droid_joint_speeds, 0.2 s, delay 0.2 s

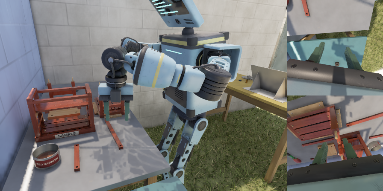R joints 101 52 -86 137 75 -91 85, 364 -194 1091, 35 0 -94, 1 100 1, 42. L joints 96 46 -75 79 85 -103 -77, 531 343 1106, 0 1 -100, -95 31 0, 56. Torso joints 513. Base. Camera 657 859 1402, -37 -85 -37, -92 39 4

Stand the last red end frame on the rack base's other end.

[0.00, 0.11, -0.07, -0.66, -0.01, 0.23, -0.74, 0.55, 0.00, 0.01, 0.00, 0.01, 0.00, 0.00, 0.00, 0.49, 0.000, 0.000, 0.000, 0.00]
